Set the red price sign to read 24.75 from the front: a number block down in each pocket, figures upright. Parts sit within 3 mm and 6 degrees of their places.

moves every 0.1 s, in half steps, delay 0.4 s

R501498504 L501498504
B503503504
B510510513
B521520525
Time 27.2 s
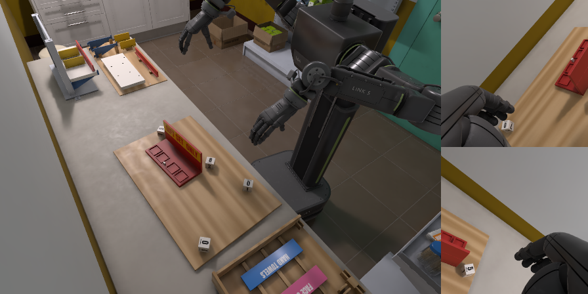C547 R486619474500600500408500461081t513490603i518589604m503590605r489590602l476588586e526573558 L540637392500600500592500539081t513510603i518411604m503410605r489410602l476412586e633601378

R500502490 L500504490 B530530537
B538538547
B542544554
B544546556
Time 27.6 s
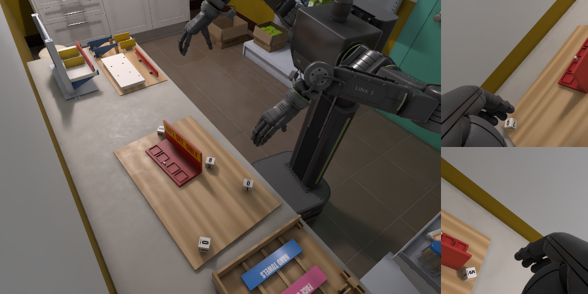C547 R486618470500600499409500459081t513490603i518589604m503590605r489590602l476588586e524573554 L541636389500600500591500541081t513510603i518411604m503410605r489410602l476412586e634601376

B543545555
B540541551
B534534543
B525526533
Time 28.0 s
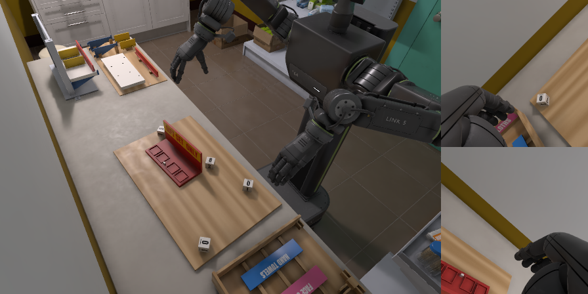C547 R484619428500600500415501447081t513490603i518589604m503590605r489590602l476588586e512573522 L550637355500600500585499553081t513510603i518411604m503410605r489410602l476412586e643601360

B516516520
hold
hold
hold
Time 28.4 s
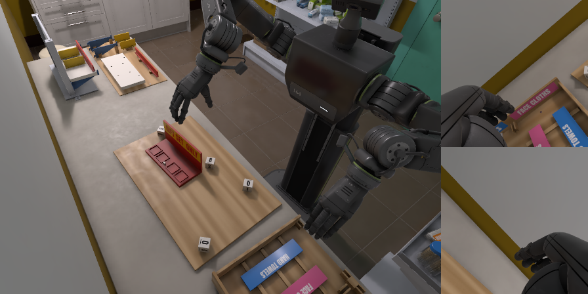C547 R489619388500600501423500436081t513490603i518589604m503590605r489590602l476588586e503572484 L565638325500600501577500564081t513510603i518411604m503410605r489410602l476412586e657601342

hold
hold
hold
hold
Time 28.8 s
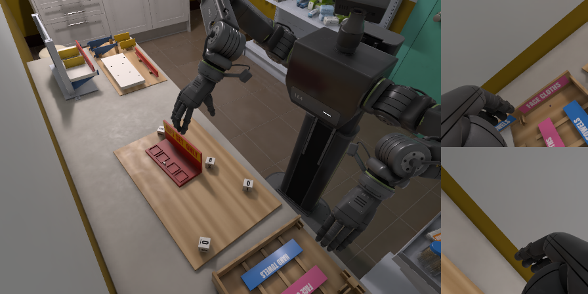C547 R491618383500600500425500434081t513490603i518589604m503590605r489590602l476588586e502572475 L567637322500600500575500566081t513510603i518411604m503410605r489410602l476412586e661601338

hold
hold
hold
hold
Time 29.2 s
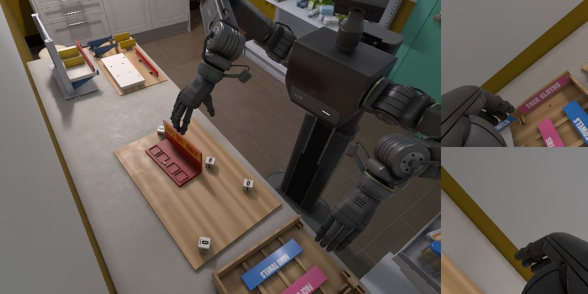C547 R491619382500600500425500434081t513490603i518589604m503590605r489590602l476588586e502573474 L567637321500600500575500566081t513510603i518411604m503410605r489410602l476412586e661601338

hold
hold
Ri501500500r500489501l500497502
Rm501500500r500467495l501480506
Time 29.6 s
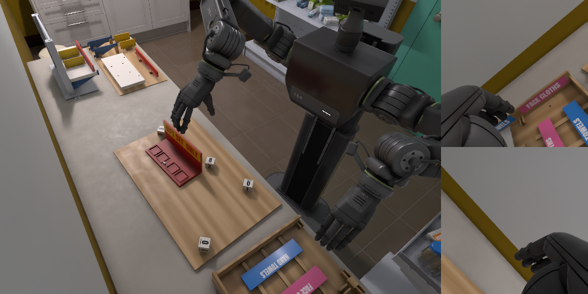C547 R491618383500600500425500434081t513490603i518589604m503590605r489590602l476588586e502572475 L567637322500600500575500566081t513510603i518411604m503410605r489410602l476412586e661601338

Ri502500500m502500500r501449473l505453495
Rr502458459l506450470
Rr502480461l504469461
Rr501495482l501493471
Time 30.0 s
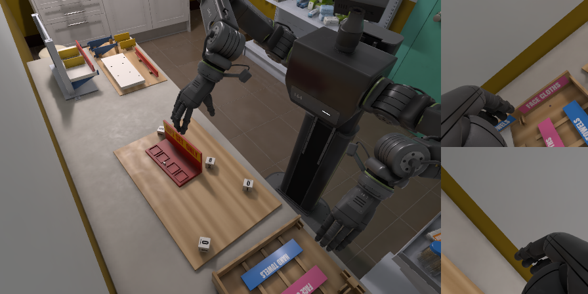C547 R491618382500600500425500434081t513490603i518589604m503590605r489582603l476586587e502573474 L567637322500600500575500566081t513510603i518411604m503410605r489410602l476412586e661601338

Rr500500496l500501488
Rt500501500i500497501m500499500r500500497
R503502497503496503500t500506501i500491501m500493500
R505510486508492506500t500512501i500486501m500488500
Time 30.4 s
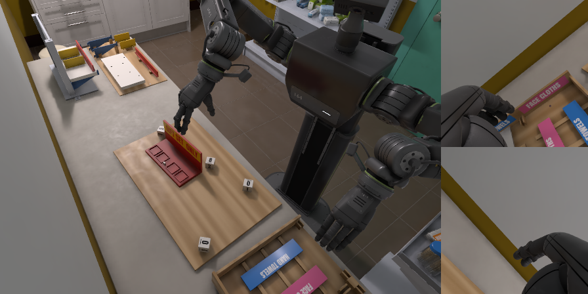C547 R491618382500600500425500434081t513490603i520589604m505590605r492534560l482532557e502573474 L567637322500600500575500566081t513510603i518411604m503410605r489410602l476412586e661601338

R509530463514482515500t500515501i500488500m500488500
R514554441522472523500t500513500i500490500m500488500
R519584419527462533500t500505500i500496500m500495500
R522608406530458538500t500504500i500497500m500495500
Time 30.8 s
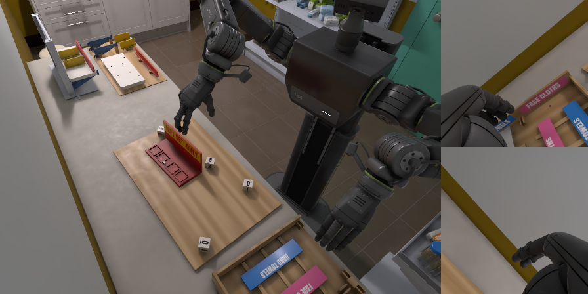C547 R491619382499600501425500433078t513493604i520582606m505585605r492533556l482533551e502572474 L567637322500600500575500566081t513510603i518411604m503410605r489410602l476412586e661601338

R526626403526456541500t500505500i500499500m500499500l500500499e524564371
R526638405525458541500t500501500i500500499e519590376
R525642407518460541500t500503500i500498500m500498500e520606386
R524646412516462539500t500499500i500499500e522624396
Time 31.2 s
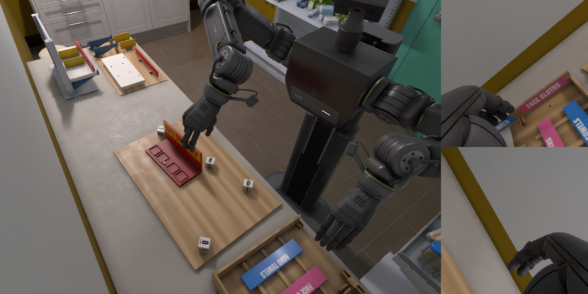C547 R493629372484598513438500422053t513507605i520571606m505573605r492533556l482533551e504574462 L567637322500600500575500566081t513510603i518411604m503410605r489410602l476412586e661601338

R522646414511464538500e526640405
R523648418511464536500e528660421
R519638427508468533500i500501500e532660439
R516624440505474530500e539654456 Le498498500
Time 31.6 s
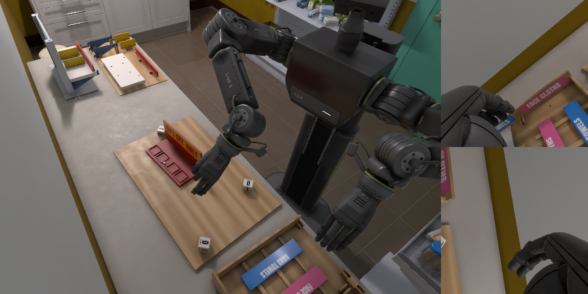C547 R496652355458588520458501409047t513510605i520569605m505571605r492533556l482533550e508587441 L567637321500600500575500566081t513510603i518411604m503410605r489410602l476412586e661601338

R510596458501482522500e535622475
R508568475499488515500e529594483
R503538489e518556491
Re509530496
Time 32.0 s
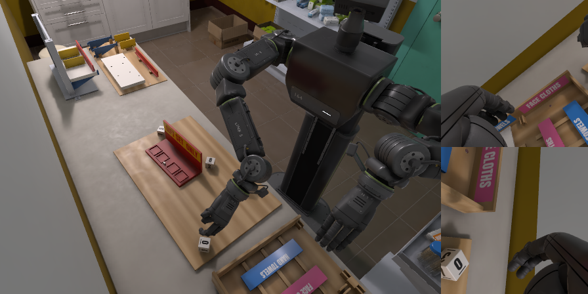C547 R498675341437576516477501403048t513509605i520569605m505570605r492533556l482533550e512612427 L567637321500600500575500566081t513510603i518411604m503410605r489410602l476412586e661601338

hold
hold
hold
hold
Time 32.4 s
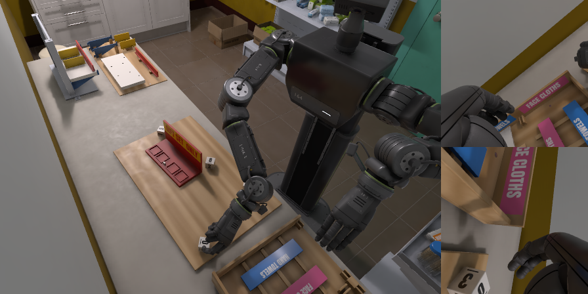C547 R500687335430571512483500401048t513509605i520570605m505570605r492533556l482533550e517629423 L567637322500600500575500566081t513510603i518411604m503410605r489410602l476412586e661601338

hold
R499498504
R499496506
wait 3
R497522505500498500500e504524501
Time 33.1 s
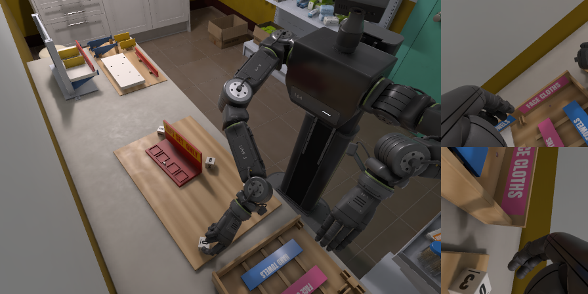C547 R499687335430571512483500401048t513509605i520570605m505570605r492533556l482533550e517630423 L567637322500600500575500566081t513510603i518411604m503410605r489410602l476412586e661601338

R493544506e509546502
R491556506e512560505
R491550504e515556504
R495534503e515546501
R497520505t500503500i500497500m500497500e510530500
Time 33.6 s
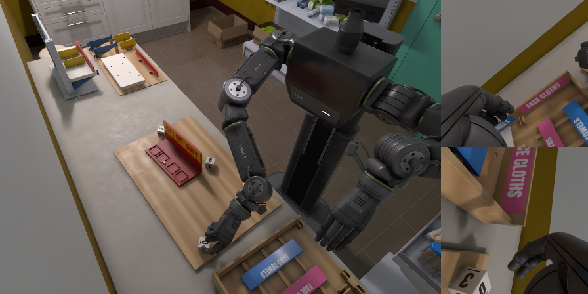C547 R499687336430571511484500401048t513509605i520570605m505570605r492533556l482533550e517631424 L567637322500600500575500566081t513510603i518411604m503410605r489410602l476412586e661601338

R499510504t500508500i500492500m500491500e507522502
R499504504t500501500i500497500m500497500e504512501
Rt500509499i500496500m500496499r500501499e506510499
Rt500501500m500497500
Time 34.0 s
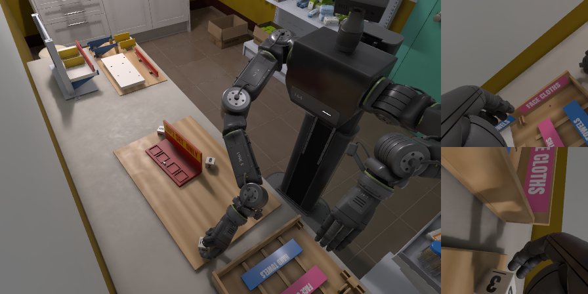C547 R498696336430571511484500401048t513509605i520570605m505570605r492533556l482533550e519640425 L567637322500600500575500566081t513510603i518411604m503410605r489410602l476412586e661601338

Rt500504500i500495500m500495500
Rt500503500i500495500m500496500
Rt500506499i500497499
Rt501517496i499492498m500492497r500500499l501500499
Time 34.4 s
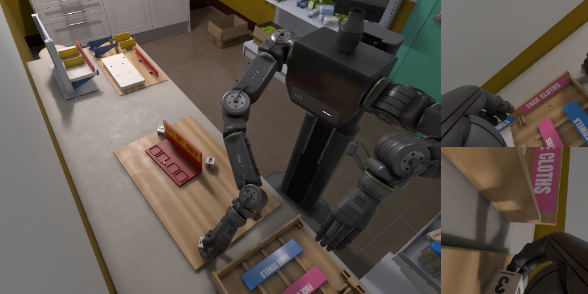C547 R498698336430571511484500401038t513514604i520565605m505564605r492534556l482533550e519642425 L567637322500600500575500566081t513510603i518411604m503410605r489410602l476412586e661601338

R500488508499500496500t502527491i499488496m500487495r500500498l501500498
R500476516500498490500i499487497e472498521
R499466537497494472500t502524492m499487496r500500498l500500498e438500550
R496464561494490452500t502522493i499488497m499488496r500500498l500500498
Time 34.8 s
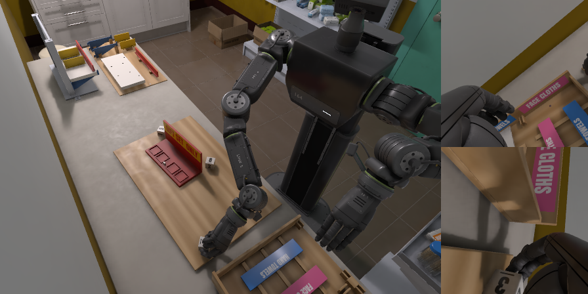C547 R498698336430571511484500401030t513518604i520560605m505560605r492534555l482533550e519643425 L567637322500600500575500566081t513510603i518411604m503410605r489410602l476412586e661601338

R494466584494486432500t502519494i499490497m499489496r500500498
R496472600493484419500t501516496i499492498m500492497r500500498l501501498
R495480606495482411500t501513497i499494499m500493498r500500498
R496486608498482408500t501511497i499495499m500494498r500500498l500500498
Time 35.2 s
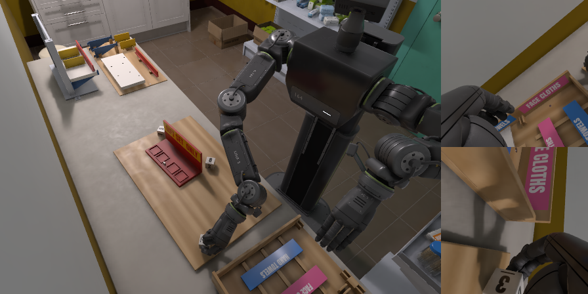C547 R498695338434575510485501401026t513520604i520559605m505559605r492534553l482533548e515642429 L567637321500600500575500566081t513510603i518411604m503410605r489410602l476412586e661601338

R496494608501480405500t501510498r500500498l500500498
R496500608503480404500m500495498r500501498
R495508606505480404500t501512497i499494499m500494498l500501499
R495514604506482408500t501514497
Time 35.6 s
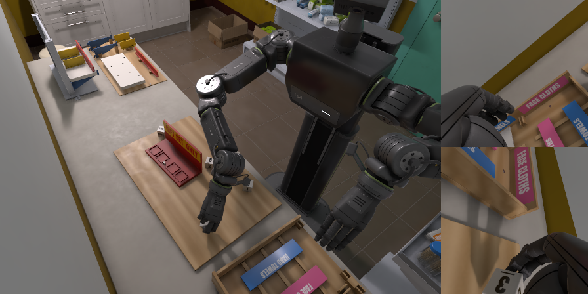C547 R498692353471596503495501400027t513519604i520559605m505559605r492534550l483534545e498643449 L567637322500600500575500566081t513510603i518411604m503410605r489410602l476412586e661601338

R498518593508482416500t501515497i499493499m499493498r499501499e508536533
R499522581507484428500t501516496m499492498l500501500e512532514
R500522558508488447500e512524499
R499522539506492464500t501514497m500493498r500501499e513520493
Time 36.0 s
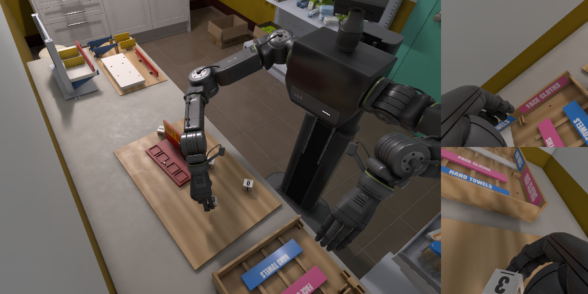C547 R499692371525597504507503400028t513519604i520559605m505559605r492535548l482534543e492647466 L567637322500600500575500566081t513510603i518411604m503410605r489410602l476412586e661601338

R501520520t500513497
R502516510t500512497i500494498m500494498
Rt500511498i500494499
Ri500495499
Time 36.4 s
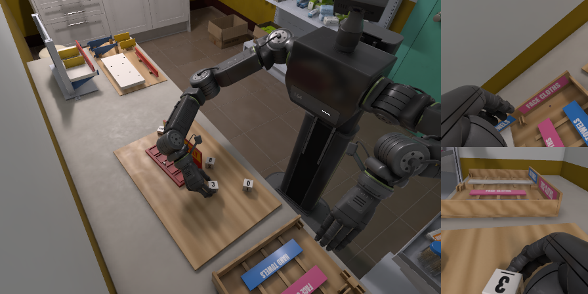C547 R500695385562577512518501402027t513519604i519559605m505559605r491535547l482535543e493653471 L567637322500600500575500566081t513510603i518411604m503410605r489410602l476412586e661601338

hold
hold
Rm500495499
Rt501511498
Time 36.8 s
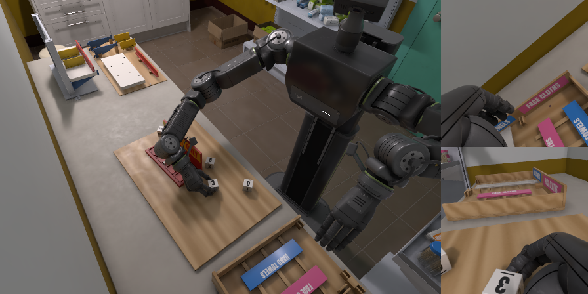C547 R500697388568572514519501402028t513519604i520559605m505559605r491536547l482535543e495655470 L567637322500600500575500566081t513510603i518411604m503410605r489410602l476412586e661601338

hold
R500500502t501510498i500496499
Rt501509498
Rm500495498
hold
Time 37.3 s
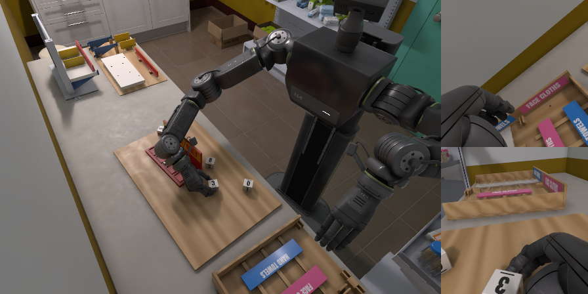C547 R500698388568572514519501402028t513519604i520559605m505559605r491536547l482535543e495655470 L567637322500600500575500566081t513510603i518411604m503410605r489410602l476412586e661601338

Ri499496499
Rt500508499m500496499
Rt500503500i500499500m500499500
R502500501t500499500i500501500m500501500
Rt500499500i500502500m500501500
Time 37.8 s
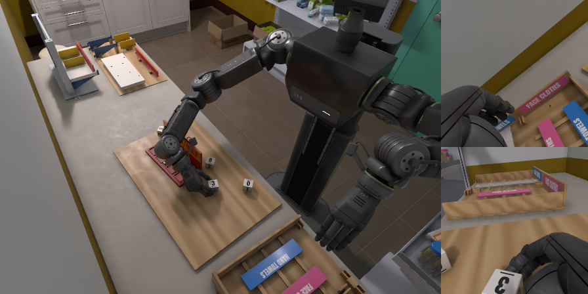C547 R500698387568572514519501402028t513518604i520559605m505559605r491536547l482535543e495655470 L567637322500600500575500566081t513510603i518411604m503410605r489410602l476412586e661601338

R500496502t500498500i500502500m500502500
R501484504500502500500t500498500i500503500m500503500
R501468504501508504500
R501450504501524512500t500493500i500507500m500508500r500500501l500500502
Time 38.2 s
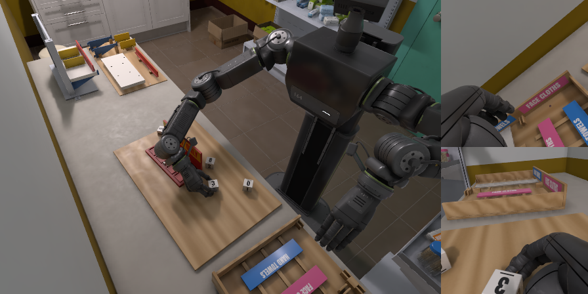C547 R500698387568572514519501402031t513517605i520560605m505560605r491536547l482535543e495655470 L567637322500600500575500566081t513510603i518411604m503410605r489410602l476412586e661601338

R501438506502542524500i500507500r500498505l500498504
R504440509506562534500r500499504l500499503
R509448510512576540500r500499505l501498504
R511462510516584541500r500499504l501499503
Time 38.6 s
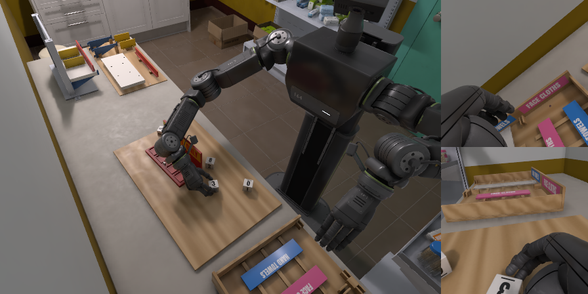C547 R500695387568572513517502401036t513515605i520563605m505563605r491536547l482535543e494654471 L567637322500600500575500566081t513510603i518411604m503410605r489410602l476412586e661601338

R514470505520586538500r500499504
R511480502525588535500r500500502l500500502
R508486498530590532500r500500501l500500501e493478446
R503492497536590528500e493462411
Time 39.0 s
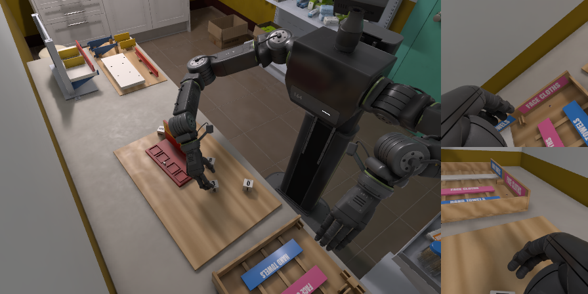C547 R500686388552585496480507402048t513509605i520569605m505569605r492534552l482533548e489647486 L567637322500600500575500566081t513510603i518411604m503410605r489410602l476412586e661601338

R505500497541588523500e492418385
R504506499539580517500e500374372
R500508500536570512500e513360377 Le498500499
R495508503529552507500e521390402
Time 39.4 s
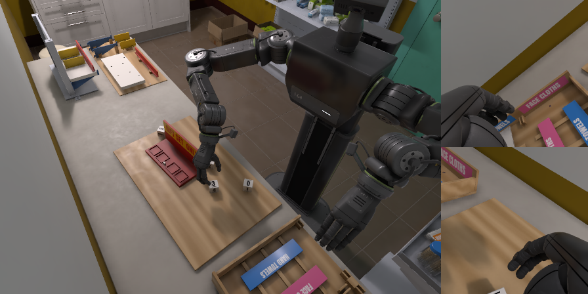C547 R501684388530595489433512427048t513509605i520570605m505569605r492534555l482533550e487641486 L567637322500600500575500566081t513510603i518411604m503410605r489410602l476412586e661601338

R495508503519536503500e522432431
R497506505511520502500e514468464
hold
hold
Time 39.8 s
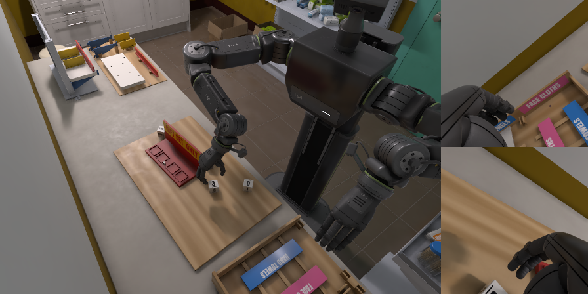C547 R502685388518598499407517467048t513509605i520570605m505569605r492534555l482533550e487624467 L567637321500600500575500566081t513510603i518411604m503410605r489410602l476412586e661601338

hold
hold
R504524501500502500500e506498484
R506548501500504500500e510494475
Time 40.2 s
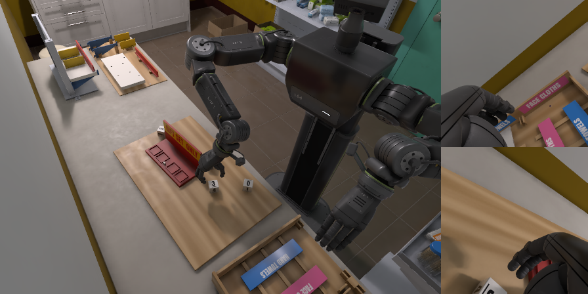C547 R501686388517598503404517480048t513509605i520570605m505569605r492534555l482533550e489615459 L567637322500600500575500566081t513510603i518411604m503410605r489410602l476412586e661601338

R506560501e516492463
R504552501e516490465
R501534504e512492474
R501520504t500502500i500497500m500497500e510492481
R499508504t500508500i500492500m500491500
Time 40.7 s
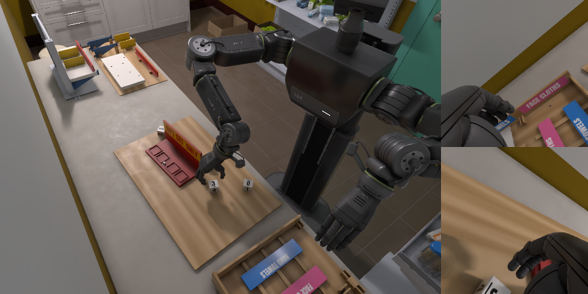C547 R502690388517598503403517481048t513509605i520570605m505569605r492534555l482533550e490615457 L567637322500600500575500566081t513510603i518411604m503410605r489410602l476412586e661601338

R500504502t500505500i500495500m500495500
R500502502t500509499i500496500m500496499r500500499l500500499
Rt500501500m500498500r500500501l501500500
Rt500504500i500495500m500495500r500500501
